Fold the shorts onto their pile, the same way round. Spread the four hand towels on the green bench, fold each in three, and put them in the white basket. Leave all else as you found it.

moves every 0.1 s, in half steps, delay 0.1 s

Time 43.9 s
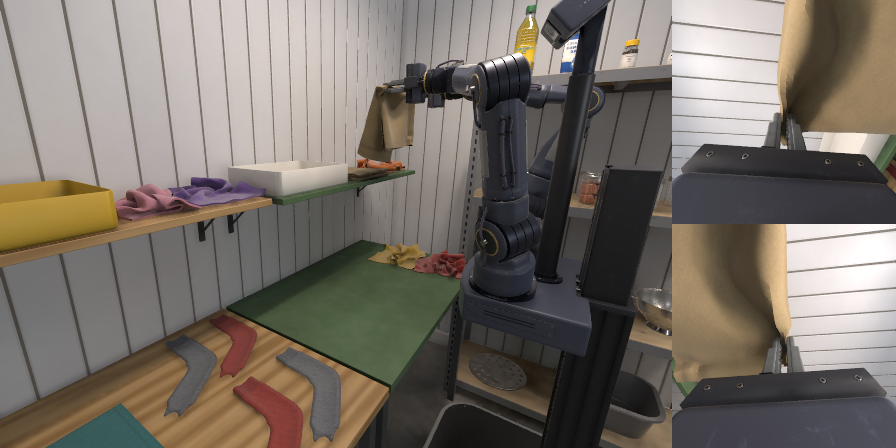C516 R567466566419504558497400502007e685479501 L539466526419504558503600498007e580478415

B512500500
B527500500
L493502504 B537500500
B535500500
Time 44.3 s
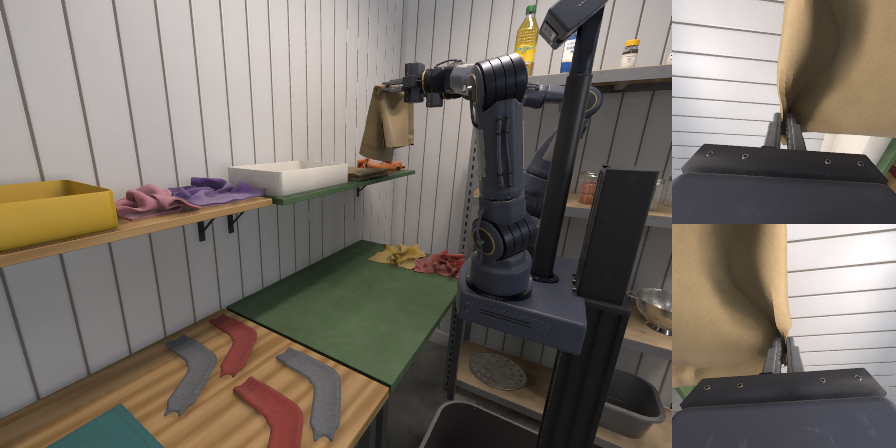C516 R564465568419503558497400502007e681479504 L536465528419503558503600498007e576478418

B523500500
hold
hold
hold
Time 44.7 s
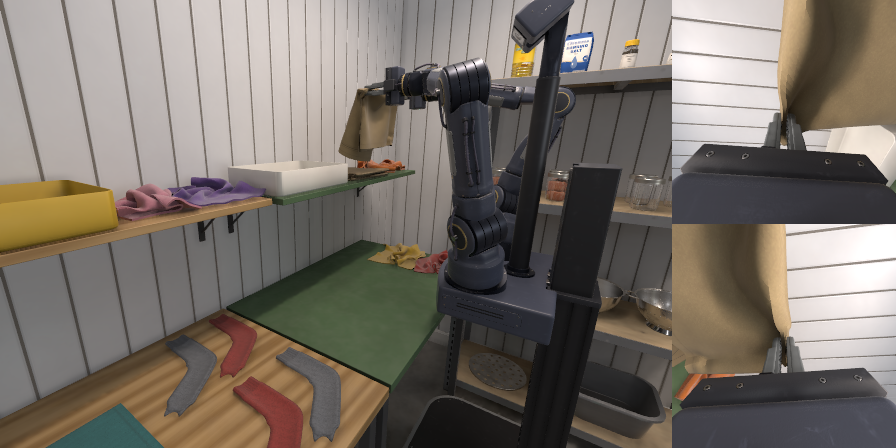C516 R554466575419504558497400502007e673479509 L526466535419504558503600498007e568478424

hold
hold
hold
hold
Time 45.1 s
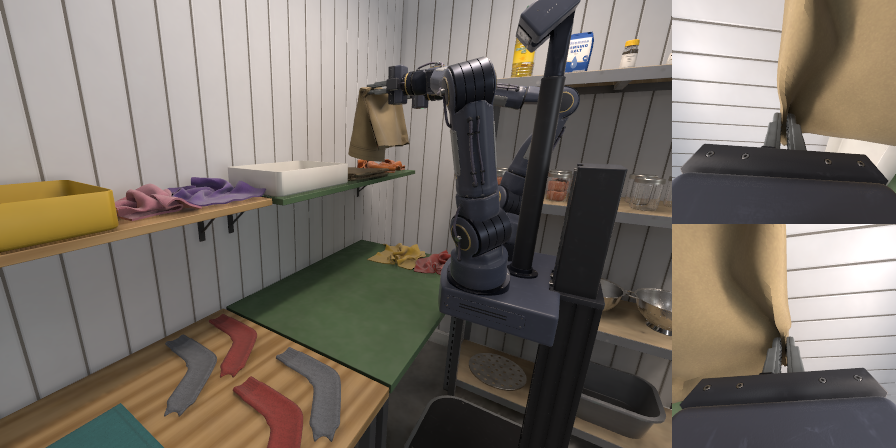C516 R554466575419504558497400502007e673479510 L526466535419504558504600498007e568478424

hold
R493498504 L493498504
R483498512 L483498512
R469498521 L469498521
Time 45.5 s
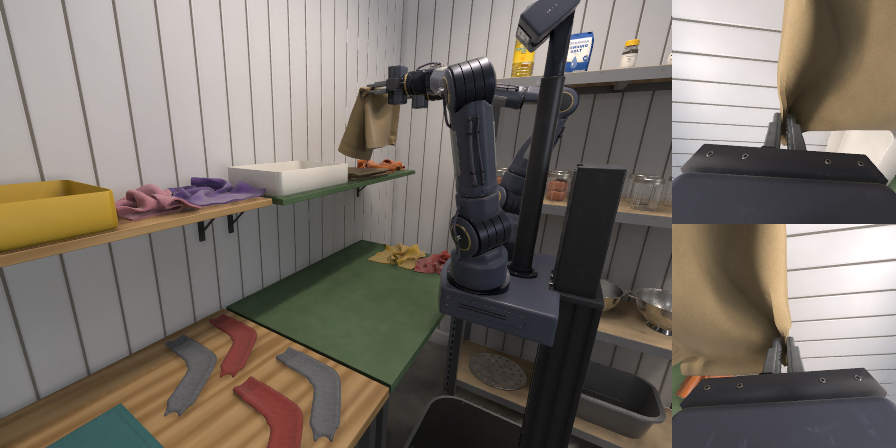C516 R554466575419504558497400502007e672478510 L526466535419504558503600498007e568478425

R462498525501500502500 L462496525501500502500
R459498529 L459498529
R459496529 L459496529
R461496528 L459496529503500501500
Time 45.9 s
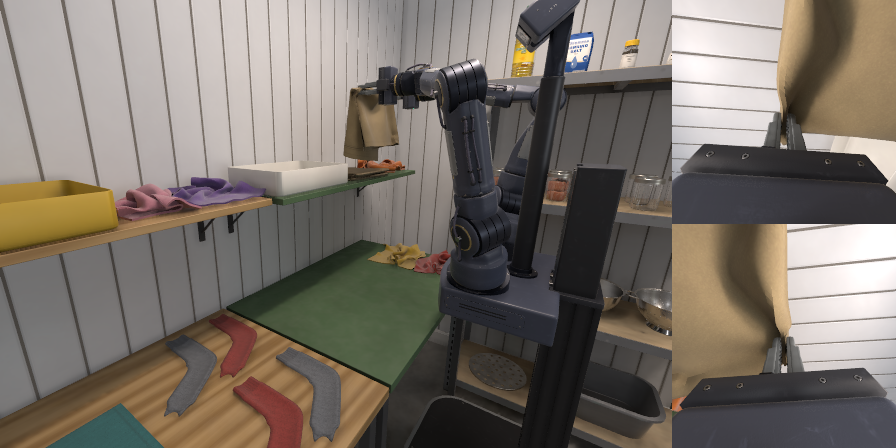C516 R545466581419503558497400502007e662476516 L517466542419504558503600498007e564478432

R461496528 L459498529
R461498528501500504500 L459498529501500504500
R459498529 L459496529
R460498526 L461496528
